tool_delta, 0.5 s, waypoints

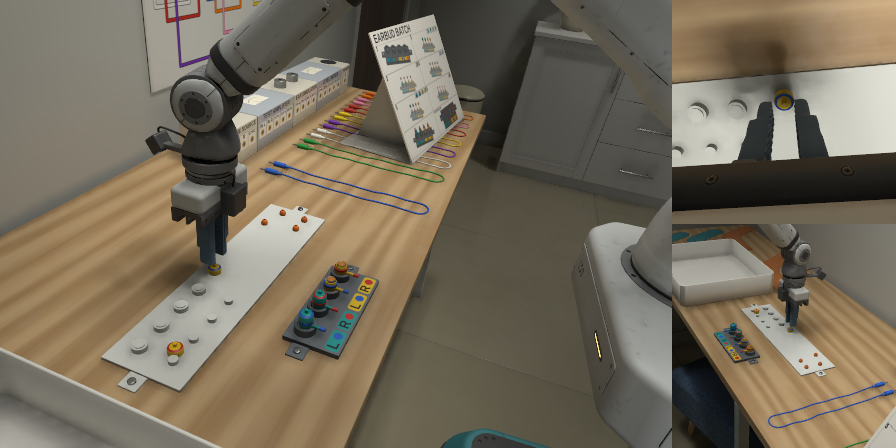R -136 421 584, 0 100 0, 37 0 93, 18. Base. Camera 464, 5 52 85, 100 -10 0

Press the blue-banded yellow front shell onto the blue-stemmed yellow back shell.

R499500516 B500500500
